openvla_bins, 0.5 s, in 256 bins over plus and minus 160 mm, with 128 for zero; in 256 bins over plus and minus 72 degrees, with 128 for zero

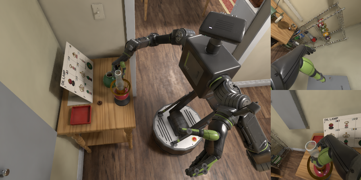R -109 -88 1145, 4 99 12, -100 4 0, 20, tips 15 22 124, 14 70 125, 6 45 63, -10 43 56, -22 42 51. L 146 173 501, -98 16 -12, -18 -97 18, 96, tips 15 12 123, 21 -106 124, 4 -106 125, -13 -107 122, -28 -104 102. Base. Camera 1195, -2 -55 -84

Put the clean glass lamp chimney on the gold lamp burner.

129 132 135 128 128 128 59 127 114 130 126 142 131 128 128 128 128 128 128 128 128 128 128 128 128 128 128 128 255 128 128 128 128 128 128 128 128 128 128 128 128 128 128 128 128 128 128
